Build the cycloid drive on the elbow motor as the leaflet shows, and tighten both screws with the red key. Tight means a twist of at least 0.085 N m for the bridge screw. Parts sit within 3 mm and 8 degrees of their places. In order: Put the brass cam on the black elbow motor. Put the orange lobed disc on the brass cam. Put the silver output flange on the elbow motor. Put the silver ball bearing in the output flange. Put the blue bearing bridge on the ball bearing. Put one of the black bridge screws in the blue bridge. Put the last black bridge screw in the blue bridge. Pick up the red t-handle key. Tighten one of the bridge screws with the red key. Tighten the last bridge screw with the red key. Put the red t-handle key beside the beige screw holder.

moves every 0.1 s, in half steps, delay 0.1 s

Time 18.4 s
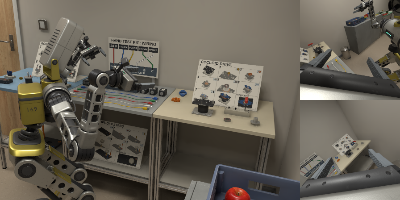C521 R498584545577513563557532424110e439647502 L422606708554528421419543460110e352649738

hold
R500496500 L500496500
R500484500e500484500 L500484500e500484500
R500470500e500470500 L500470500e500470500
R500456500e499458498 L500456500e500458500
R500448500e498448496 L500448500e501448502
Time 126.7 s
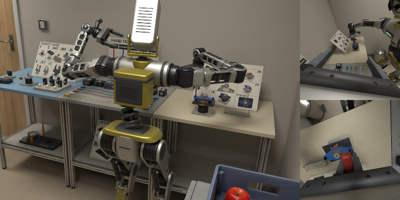C521 R576640682500600500415500553017e617599624 L457576713595528483472543414110e386619682

R500504500500612500500
R500504500500612500500e502494499
R500504500500612500500
R500504500498614501500
R500504500498614501500
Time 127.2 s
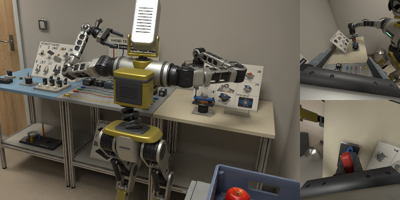C521 R576640682500600500500500600017e617598624 L457576713595528484472543414110e386619682

R500504500500612500500
R500504500500612500500
R500504500500612500500
R500504500500612500500e500490496
R500504500500612500500
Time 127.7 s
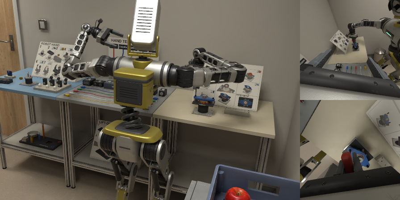C521 R576640682500600500586500552017e617598624 L457576713595528484472543414110e386619682

R500504500500612500500
R500504500500612500500
R500504500500612500500
R500504500500612500500
R500504500500612500500
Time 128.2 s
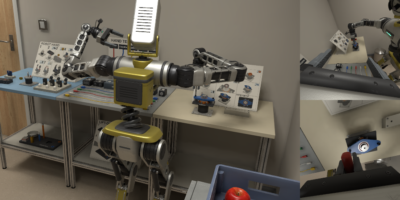C521 R576640682500600500589500454017e617597624 L457576713595528483472543414110e387619682

R500504500500612500500
R500504500501612502500e499496498
R500504500501612502500
R500504500500612500500
R500504500500612500500
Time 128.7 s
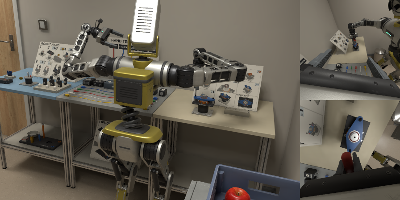C521 R577640682500600500507500400017e617597623 L457576712595528483472543414110e386619682

R500504500500606500500
R500504500500568500500
hold
hold
hold
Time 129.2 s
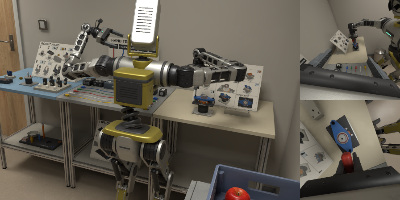C521 R576640682501600500440500420017e617597623 L457576713595528484472543414110e386619682

R500496500500496500500
R500490500500482500500
R498490501500446500500e500492500
R498494501500412500500e500494500
R501498502500394500500
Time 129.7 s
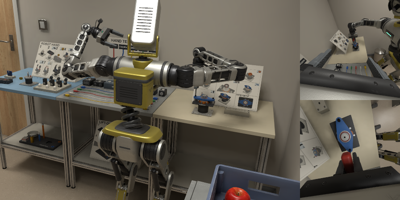C521 R576638682501600500464500407017e617596624 L457576713595528483472543414110e386619682

R500500500500392500500
R500500500500392500500
R500498500500390500500
R500500500500390500500
R500500500500390500500e501498497
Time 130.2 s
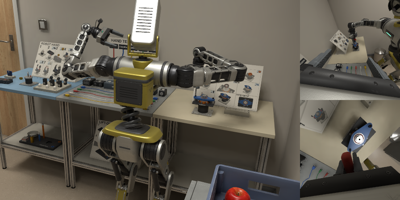C521 R576638682500600500560500420017e617597624 L457576713595528484472543414110e386619682

R500500500500390500500
R500500500500390500500
R500500500498390501500
R498500501500390500500
R498500501500390500500
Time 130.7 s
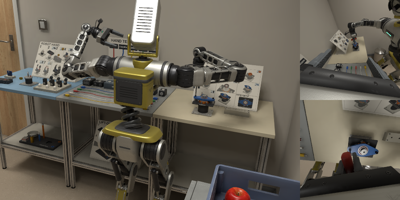C521 R576638682500600500600500508017e617597624 L457576713595528484472543414110e386619682

R499500498500390500500
R500500500500392500500e501498502
R500500500500392500500
R500500500500390500500
R499500498498390501500
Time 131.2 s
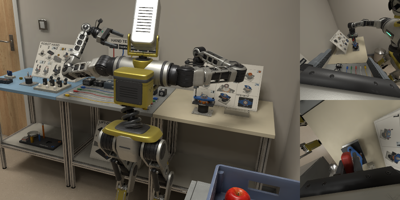C521 R576638682500600500546500589017e617598624 L457576713595528484472543414110e386619682

R500500500498390501500
R500500500500390500500
R502500499500390500500
R502498499500390500500e503496497
R500500500500390500500
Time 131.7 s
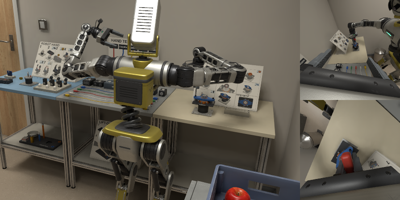C521 R576638682500600500449500586017e617599624 L457576713595528483472543414110e387619682

R500500500500390500500
R500500500500390500500
R500500500500398500500
R500504500500436500500
R500508500
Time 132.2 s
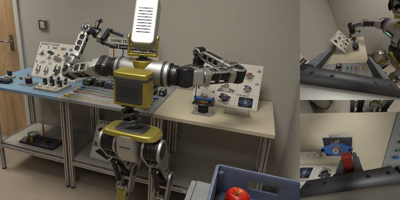C521 R576638682500600500400500508017e617599624 L457576713595528484472543414110e386619682

R500510500500496500500
R500508500500506500500
R500508500500546500500
R500508500500588500500
R500504500500608500500e500494500
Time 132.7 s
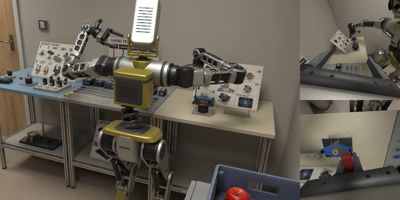C521 R576640682500600500403500525017e617600624 L457576713595528484472543414110e386619682

R500504500500612500500
R500504500500612500500
R500504500500612500500
R500504500500612500500
R500504500500612500500
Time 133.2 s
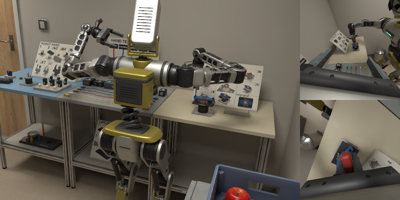C521 R576640682500600500470500595017e617600624 L457576713595528484472543414110e386619682

R500504500500612500500e503492497
R500504500500612500500
R500504500500614500500
R500504500500614500500
R500504500500612500500
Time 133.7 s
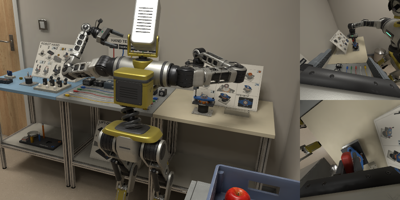C521 R576640682500600500566500575017e617599624 L457576713595528483472543414110e386619682

R500504500500612500500
R500504500500612500500
R500504500500612500500
R500504500500612500500e502496499
R500504500501612502500
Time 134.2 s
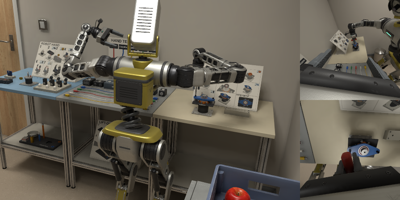C521 R576640682500600500598500483017e617599624 L457576713595528484472543414110e386619682

R500504500501612502500
R500504500500612500500
R500504500500612500500
R500504500500612500500e500492496
R500504500501612502500
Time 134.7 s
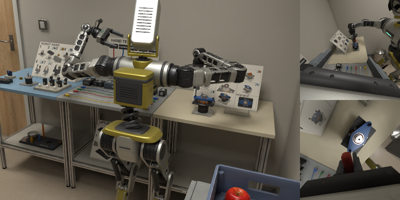C521 R576640682500600501537500407017e617598624 L457576713595528484472543414110e386619682

R500504500500614500500
R500504500500614500500
R500504500500604500500
R500504500501566502500
R500504500500526500500
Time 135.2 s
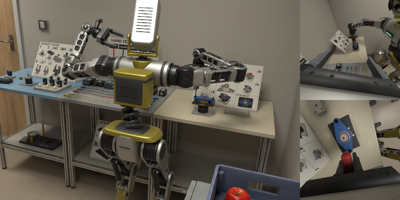C521 R576640682501600500444501417017e617597623 L457576713595528484472543414110e386619682

R498502501500506500500
hold
hold
R500496500500494500500
R500490500500482500500
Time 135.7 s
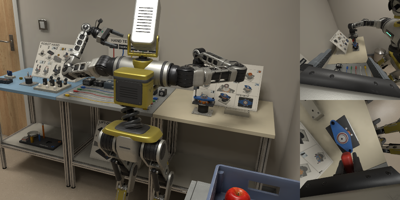C521 R576640682501600500440501420017e617597624 L457576713595528483472543414110e386619682

R500490500501448502500
R500494500501412502500
R500498500500394500500
R501498502499390498500
R498500501499390498500e500496500
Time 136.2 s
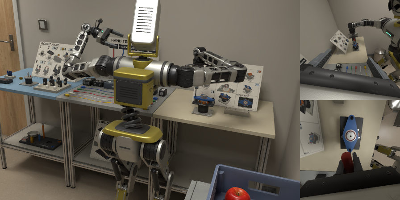C521 R576638682500600501503501400017e617597623 L457576713595528484472543414110e386619682

R498500501500390500500
R500500500500390500500
R500500500500392500500
R500500500500392500500
R500500500500390500500
